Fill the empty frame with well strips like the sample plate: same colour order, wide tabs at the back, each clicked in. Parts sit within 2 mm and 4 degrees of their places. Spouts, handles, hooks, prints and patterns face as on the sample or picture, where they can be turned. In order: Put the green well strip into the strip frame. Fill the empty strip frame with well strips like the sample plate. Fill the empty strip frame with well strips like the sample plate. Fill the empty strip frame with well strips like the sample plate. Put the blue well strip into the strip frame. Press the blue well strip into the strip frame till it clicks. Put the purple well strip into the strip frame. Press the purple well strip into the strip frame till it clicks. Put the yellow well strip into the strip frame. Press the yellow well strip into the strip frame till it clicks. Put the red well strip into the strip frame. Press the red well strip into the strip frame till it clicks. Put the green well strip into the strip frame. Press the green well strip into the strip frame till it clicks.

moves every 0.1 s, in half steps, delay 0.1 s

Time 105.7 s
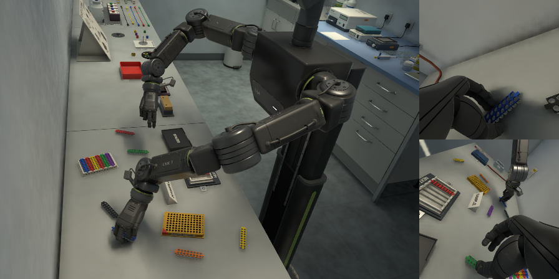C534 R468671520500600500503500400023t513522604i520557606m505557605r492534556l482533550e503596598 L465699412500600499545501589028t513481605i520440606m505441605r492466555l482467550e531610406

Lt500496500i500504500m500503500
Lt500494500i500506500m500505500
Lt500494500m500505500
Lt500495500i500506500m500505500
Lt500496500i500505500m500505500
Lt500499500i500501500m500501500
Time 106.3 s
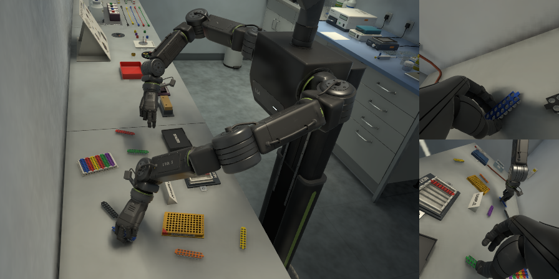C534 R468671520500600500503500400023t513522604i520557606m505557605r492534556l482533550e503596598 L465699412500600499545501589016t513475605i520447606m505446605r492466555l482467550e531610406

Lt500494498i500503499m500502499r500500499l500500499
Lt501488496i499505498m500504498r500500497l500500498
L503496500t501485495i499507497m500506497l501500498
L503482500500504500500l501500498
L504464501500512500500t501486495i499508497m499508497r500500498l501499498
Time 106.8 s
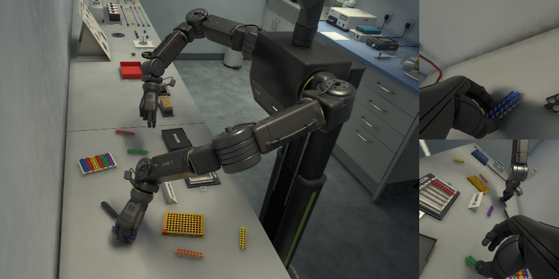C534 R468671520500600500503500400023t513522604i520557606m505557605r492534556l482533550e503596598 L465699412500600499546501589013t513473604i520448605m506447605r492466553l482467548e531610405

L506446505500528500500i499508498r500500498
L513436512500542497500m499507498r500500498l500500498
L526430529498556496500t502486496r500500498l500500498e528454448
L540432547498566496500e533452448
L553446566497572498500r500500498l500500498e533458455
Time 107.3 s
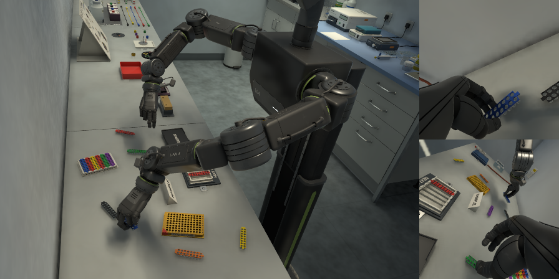C534 R468671520500600500503500400023t513522604i520557606m505557605r492534556l482533550e503596599 L468686416501600498571501570012t513473604i520448605m505448605r492466550l482466545e536600396

L562464578497576498500
L568482587495578496500e527490470
L571492589495578496500r500499499l500499499
L571498589494578498500
L571498589496578499500
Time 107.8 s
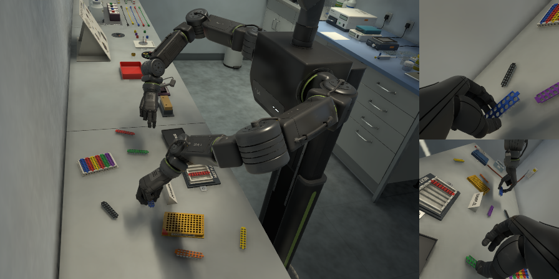C534 R468671520500600500503500400023t513522604i520557606m505557605r492534556l482533550e503596598 L481681434501600493598501521012t513473604i520448605m505448605r492466548l482466544e541596389

L571500589496578499500e509506492
L571500589496578499500r500499499l500499499e506510495
L571502589496578499500e498506503
L571500589494578501500e487498515
L573502590496578502500e479492522
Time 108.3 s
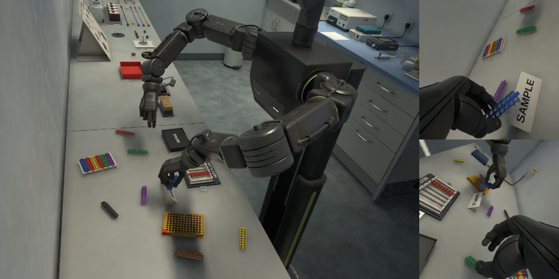C534 R468671520500600500503500400023t513522604i520557606m505557605r492534556l482533550e503596598 L495681453495599490593501464012t513473604i520448605m505448605r492465547l482465543e541596389

L571502589496578502500
L572504588496578502500
L571508586496578502500
L565518580498574503500
L558530570498568503500e462504549
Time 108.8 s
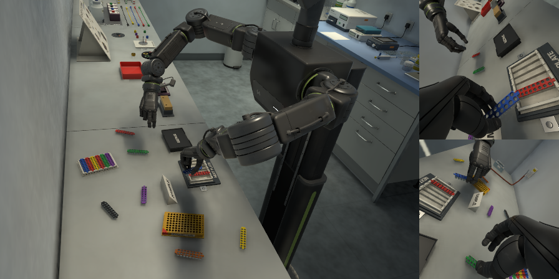C534 R468671520500600500503500400023t513522604i520557606m505557605r492534556l482533550e503596598 L509682472487599491559500419012t513473604i520448605m505448605r492465547l482465543e535595396

L540544547498560503500
L524548525499548502500
L511534508500530500500
L507518500
hold
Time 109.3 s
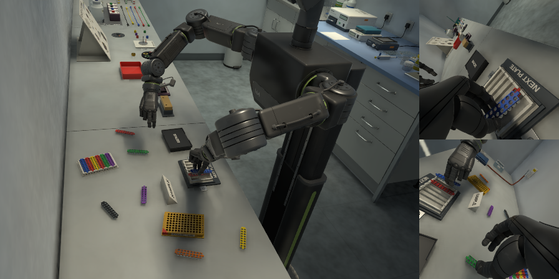C534 R468671520500600500503500400023t513522604i520557606m505557605r492534556l482533550e503596599 L514690479483598495531500405012t513473604i520448605m505448605r492465547l482465543e531597402

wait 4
L500500500
hold
hold
hold
L504502501495500506500
L504502501493500510500
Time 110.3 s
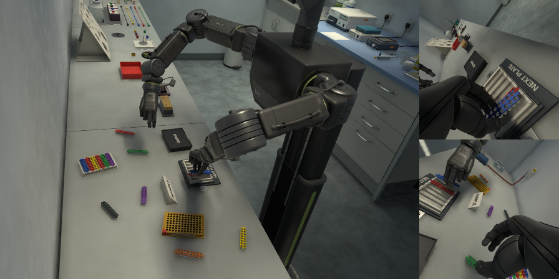C534 R468671520500600500503500400023t513522604i520557606m505557605r492534556l482533550e503596599 L514690479484599495530500405012t513473604i520448605m505448605r492465547l482465543e530598402

L506504502491500508500
L504504501494500505500t500486495r499499500
L504506501
L503508500
L503510500
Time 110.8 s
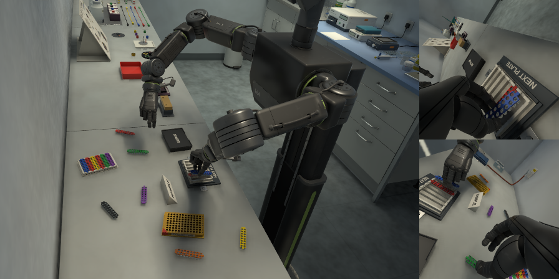C534 R468671520500600500503500400023t513522604i520557606m505557605r492534556l482533550e503596599 L514691479479597490531497405012t512473604i520448605m505448605r491464547l481465543e529599404

L502510497
L501508498
L501506498
hold
hold
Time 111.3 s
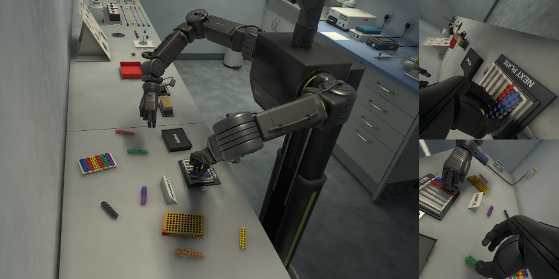C534 R468671520500600500503500400023t513522604i520557606m505557605r492534556l482533550e503596599 L514693479479597490531497405012t512473604i520449605m505448605r491464547l481465543e530601404

hold
L506500499500494503500t502486496m500507497
L506500499500490507500
L506498499
hold
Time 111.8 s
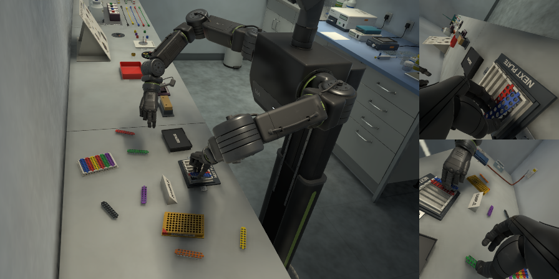C534 R468671520500600500503500400023t513522604i520557606m505557605r492534556l482533550e503596599 L515694479477597489534497406012t512473604i520449605m505448605r491464547l481465543e531603403

hold
hold
Lt502489497i499505499m500505498
Lt501496499i500502499m500502499
Lt500501500i500499500m500499500
Li500499500
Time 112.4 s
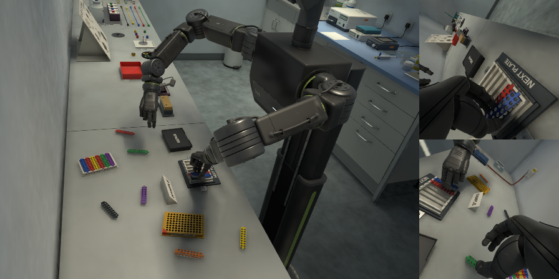C534 R468671520500600500503500400023t513522604i520557606m505557605r492534556l482533550e503596599 L515693479477597489535498406014t513474605i520448605m506448605r491464547l481465543e531603403

Lt500502500i500498500m500498500
Lt500502500i500497500m500497500
Lt500504500i500496500m500496500
Lt500503500m500497500r500500501l500500501
Lr500502503l500501503
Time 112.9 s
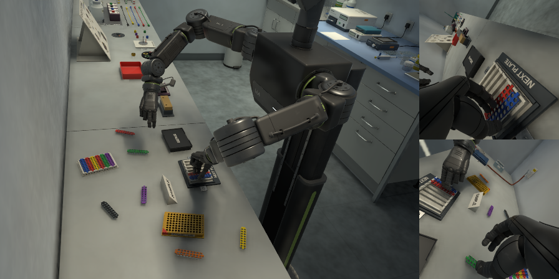C534 R468671520500600500503500400023t513522604i520557606m505557605r492534556l482533550e503596599 L515693479477597489535498406021t512478605i520444606m506444605r491464547l481465543e531603403

Lr500501503l501502505
Lr500501505l500501503
Ll501502503
Ll501501503
Lt500499500r500500502
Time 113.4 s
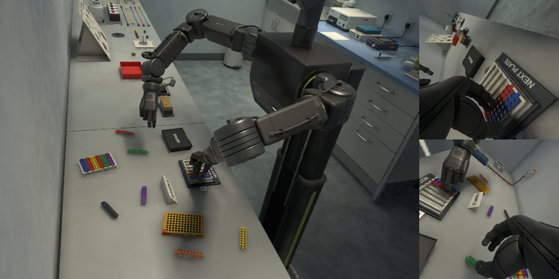C534 R468671520500600500503500400023t513522604i520557606m505557605r492534556l482533550e503596599 L515693479477597489535498406024t512479605i520443606m506443605r491465553l482467548e531603403

hold
Lr500500501l500500501
Lr500500501
L504496498501500498500r500501501
L505492496500500493500
L508490493499500487500
L509492492499502482500
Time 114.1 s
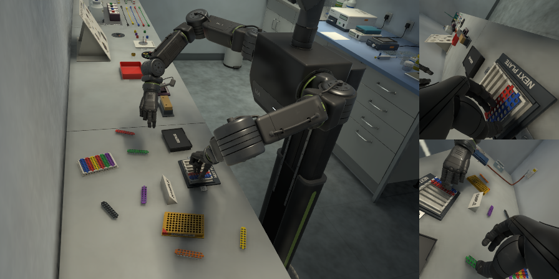C534 R468671520500600500503500400023t513522604i520557606m505557605r492534556l482533550e503596599 L515693478479597489535497406023t512478605i520443606m506443605r491466555l482467550e531603403

L508494489499504477500e492464507
L509496487501504476500e492464511
L512498487500504473500e492466511
L512500487499504474500e486466522
L510504490499502477500e488474523
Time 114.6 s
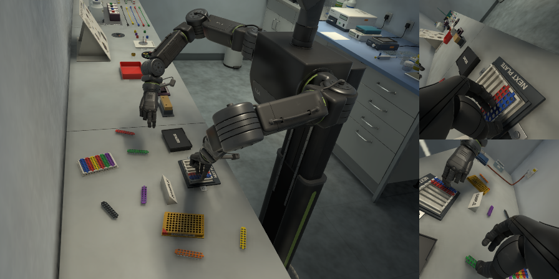C534 R468671520500600500503500400023t513522604i520557606m505557605r492534556l482533550e503596598 L518692476498599489531490405023t512478605i520443606m506443605r491466555l482467550e528594405

L505510494e491492516
L504514498e498508503
L503518500e502524497
L504520498e504526495
L502522497e504526495
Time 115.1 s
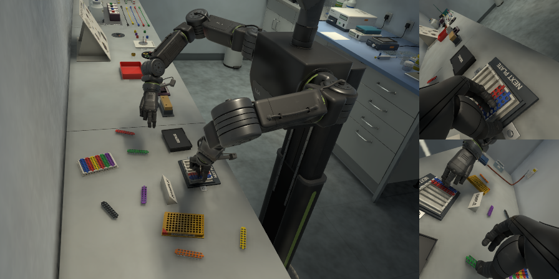C534 R468671520500600499503499400023t513522604i520557606m505557605r492534556l482533550e503596598 L518694476503599490530489405020t512478605i519446605m505445604r491466555l482467550e528595406

L504524495i501497501m500498501e504526495
Li501496501m500497501
Li501494502
Lm500494503
Li502492503
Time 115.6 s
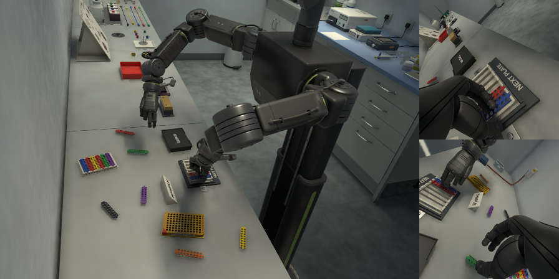C534 R468671520500600499503499400023t513522604i520557606m505557605r492534556l482533550e503596598 L518694476503599491530490405019t512478605i519447603m505446603r491466555l482467550e529596405

Li502491503m500493503
L504514491t500503500i502488503m500490503
L503490492496496499500i502487503m500489503e507498488
L500462490497488500500i502486503m500488503
L488442489500474500500i502488503
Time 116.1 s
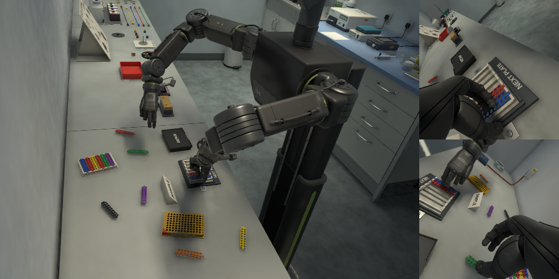C534 R467671520500600500503500400023t513522604i520557606m505557605r492534556l482533550e503596598 L518693475504599490532489406032t512481605i521436606m505437606r491466555l482467550e530596403

L471434482502460501500i500501500m500501500
L448444472503446502500i499506499m500505499
L425458460505436504500i499507498m500506499
L408474450505428504500i499504499
L400486444505424504500e523526475
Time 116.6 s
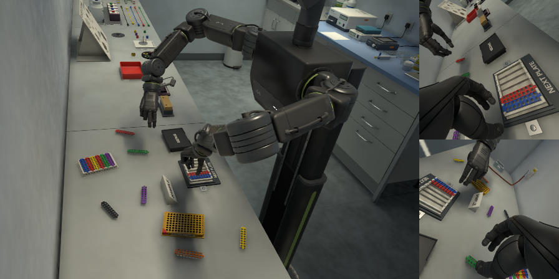C534 R468671520500600499503499400023t513522604i520557606m505557605r492534556l482533550e503596598 L506682469506600494566492425029t512481605i520439605m505440606r491466555l482467550e537596393

L397494444504424505500
L397498444502424507500
L396502446501424508500
L397506444501424508500e492536514
L405514447501428508500
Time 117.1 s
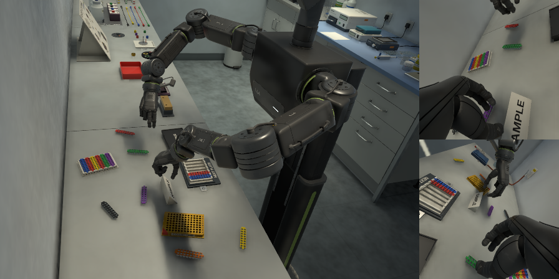C534 R468671520500600500503500400023t513522604i520557606m505557605r492534556l482533550e503596598 L483681457504600499596496472029t512481605i520440606m505440606r491466555l482467550e539603393

L416522456501434508500
L442534470500444507500
L469542482500454507500
L490534493499470504500
L498518499
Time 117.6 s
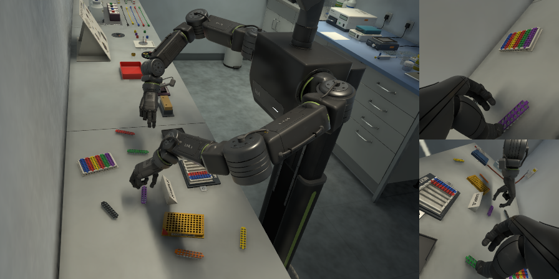C534 R468671520500600500503500400023t513522604i520557606m505557605r492534556l482533550e503596599 L471688451500600501599499512029t512481605i520440606m505440606r491466555l482467550e536612398

hold
hold
hold
L501518498499502502500
L500536500e498518513
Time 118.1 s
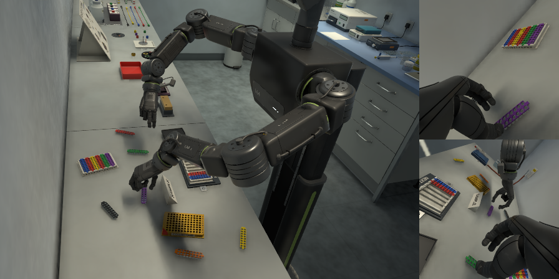C534 R468671520500600500503500400023t513522604i520557606m505557605r492534556l482533550e503596599 L471689451500600500599500514029t512481605i520440606m505440606r491466555l482467550e536613399

L500546500e498524516
L500542500500502500500e498524516
L501532498e498518513
L504524498
L504516498
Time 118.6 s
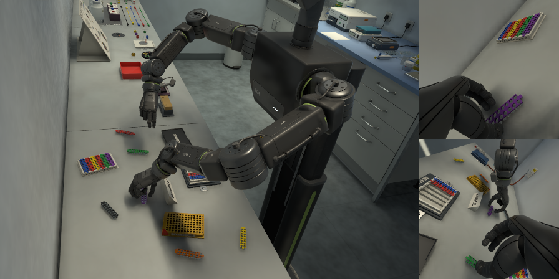C534 R468671520500600500503500400023t513522604i520557606m505557605r492534556l482533550e503596598 L471698451500600500599500512029t512481605i520440606m505440606r491466555l482467550e536617402

L503512500
L503506500
hold
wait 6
Lt500495500i500506500m500506500
L504496498t500490500
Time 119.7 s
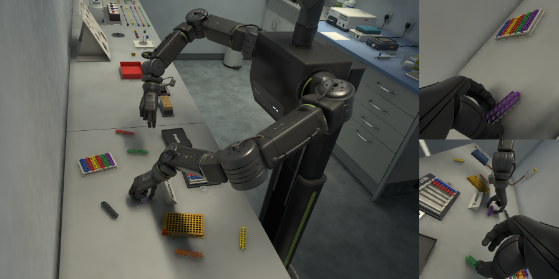C534 R468671520500600500503500400023t513522604i520557606m505557605r492534556l482533550e503596598 L471699451500600500599500512028t512481605i520440606m505440606r491466555l482467550e536618402

Lt500495500i500506500m500506500
Lt500495500i500506500m500506500
Lt500498499i500502499m500503499
Lt501491498i499504499m500504498r500500499l500500499
Lt502485495i499505498m500505497r500500497l501500498
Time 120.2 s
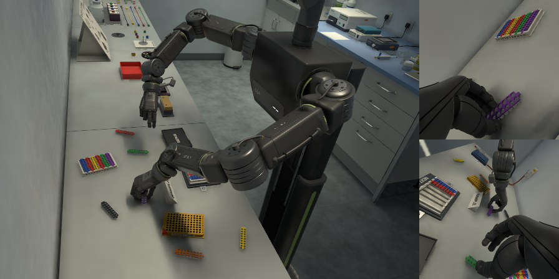C534 R468671520500600500503500400023t513522604i520557606m505557605r492534556l482533550e503596598 L471699451500600500599500512015t512475605i520447605m505448606r491466555l482467550e536618402

Lt502484495i499506498m500506497
L503488500500502500500i499508498m499507497l501499498
L503468502497508500500r500500498l501500498
L508444509497522500500r500500498
L517424517496536499500t501486495r500500498l500500498
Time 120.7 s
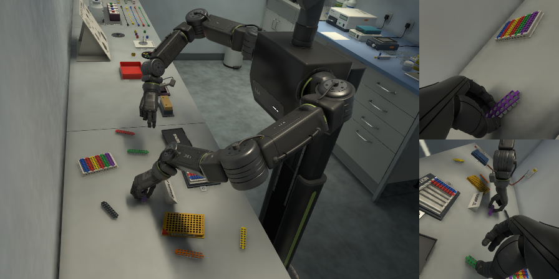C534 R468671520500600500503500400023t513522604i520557606m505557605r492534556l482533550e503596598 L471697451500600500599500511012t513472604i520448605m505448605r491466552l483467547e536617401

L533420539493552500500e497432478
L553428566493562500500r500500498l500500498e490434490
L571446586492568501500e484446505
L581468599492572501500e480464517
L585486607493574502500i499508497r500499498l500499499e476480529
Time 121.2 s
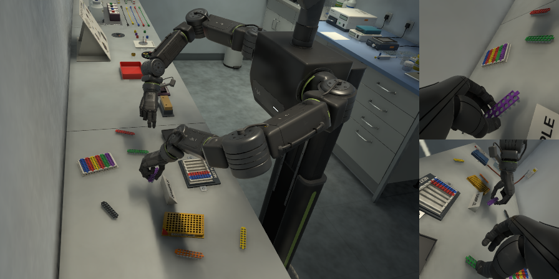C534 R468671520500600500503500400023t513522604i520557606m505557605r492534556l482533550e503596598 L478683461498600495597500474012t513472604i520448606m505448605r492467549l482467545e535605398

L588496609493574502500e470486540
L590500611494574505500
L591504609494574505500e473512547
L586510605494572505500e481536543
L583520600496568505500e487554545
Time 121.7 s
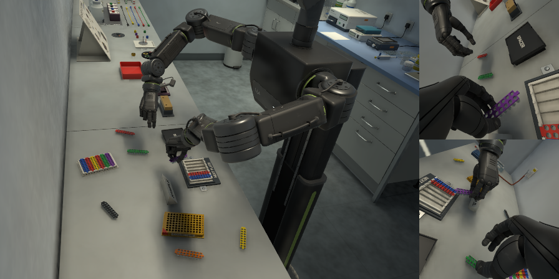C534 R468671520500600500503500400023t513522604i520557606m505557605r492534556l482533550e503596598 L496681484491599491569500428012t512472604i520448605m505448605r492466548l482466544e529602405

L568534580498562506500e494560538
L545548550498550506500e501556526
L523546522499536504500e505542514
Le506524502
L504512501
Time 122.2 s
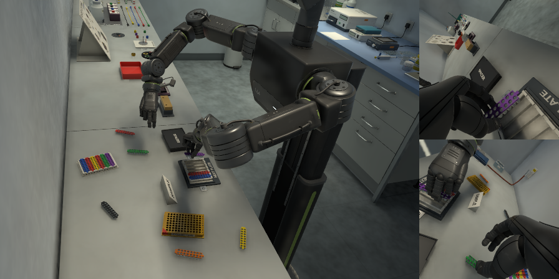C534 R468671520500600500503500400023t513522604i520557606m505557605r492534556l482533550e503596598 L508689500484598494532499405012t512472604i520448605m505448605r492466548l482466544e528615413

L503502500
hold
hold
L501500498502502497500
L498502499506504495500t500486496r500499499l500499499
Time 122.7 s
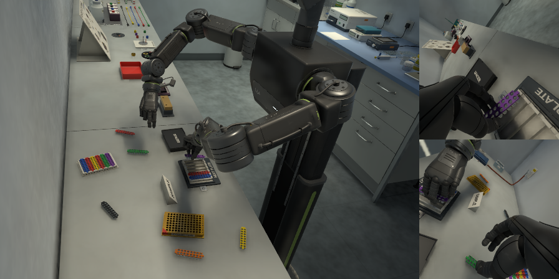C534 R468671520500600500503500400023t513522604i520557606m505557605r492534556l482533550e503596598 L508690500484599495530500405012t512472604i520448605m505448605r492466548l482466544e528615413

L498504499
L500506500
L503508500501500498500
L503510500
L503512500
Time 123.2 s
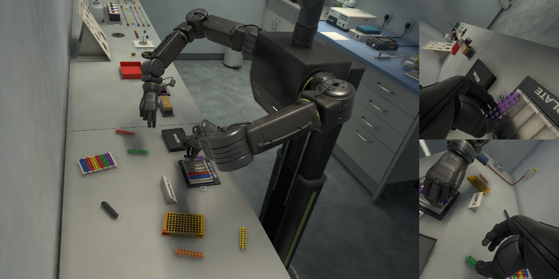C534 R468671520500600500503500400023t513522604i520557606m505557605r492534556l482533550e503596598 L507692500486599497529501404012t511473604i520448605m505448605r492465547l482465543e528615413

L503514500
L503512500
L503508500
hold
hold
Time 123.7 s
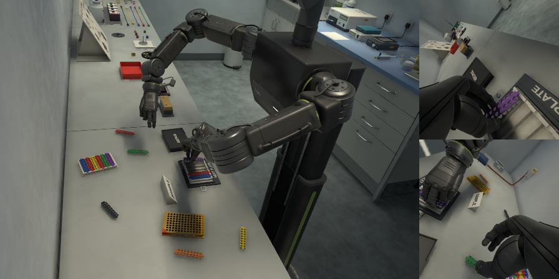C534 R468671520500600500503500400023t513522604i520557606m505557605r492534556l482533550e503596598 L507694500486599497529501404012t511473604i520448605m505448605r492465547l482465543e529617413

hold
Lt502487496i499506498m500505498r500499500
Lt501495498i500502499m500502499
Lt500501500i500499500m500499500r500501500
Lt500501500i500499500m500499500r500501500
Lt500502500i500498500m500498500
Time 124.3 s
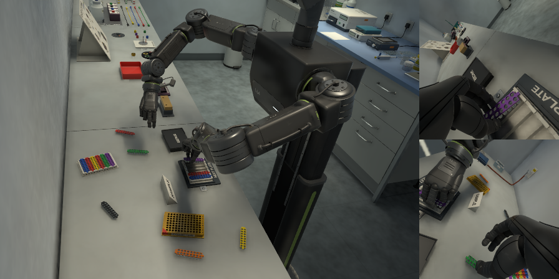C534 R468671520500600500503500400023t513522604i520557606m505557605r492534556l482533550e503596598 L507694500486599497529501404015t511474604i520447605m505447605r492465547l482465543e529617413

Lt500502500i500498500m500498500
Lt500503500i500497500m500497500
Lt500503500r500500501l500500501
Lt501503500r500500503l501502502
Lr500499504l501502504
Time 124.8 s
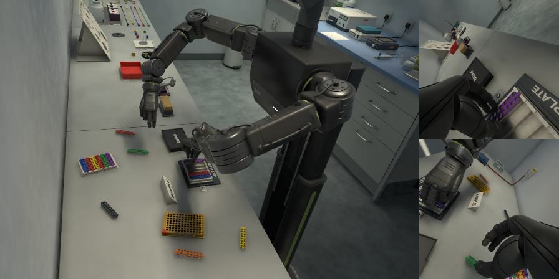C534 R468671520500600500503500400023t513522604i520557606m505557605r492534556l482533550e503596598 L507694500486599497529501404021t511477604i520444605m505444605r492465547l482465543e529617413

Lt501501500i500499500r500501505l500501503
Lr500501503l500500502
Lm501500500r500500502l500499503
Lr500500502
hold
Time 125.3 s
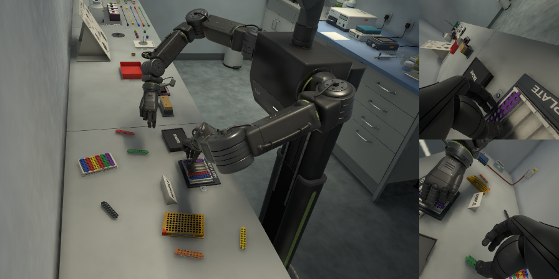C534 R468671520500600500503500400023t513522604i520557606m505557605r492534556l482533550e503596598 L507694500486599497529501404023t512479604i520443605m505443605r492466553l482467548e529617413

Lr500501502l500500501
hold
L502498497
L505492496500500497500l500501501
L509486492496500492500r500500501e496486499
L515486486491498481500e490476503
L519490484486498475500e489474505
